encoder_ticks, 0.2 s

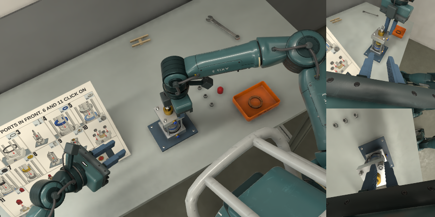R joints 111 18 -104 89 -70 83 165, 466 -36 156, 0 0 -100, -99 14 0, 18. L joints 89 81 -81 122 -49 44 -43, 418 180 228, 31 -83 -47, -94 -35 -1, 30. Torso joints 336. Base. Camera 43 138 1019, 46 -14 -88, -47 -88 -11
3310,2250,860,3059,1252,2991,3928,18,3058,2974,1121,3439,1489,2550,1556,30,336,0,0,2048

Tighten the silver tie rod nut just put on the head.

3311,2251,880,3051,1253,3013,3806,18,3058,2974,1121,3439,1489,2550,1556,30,336,0,0,2048
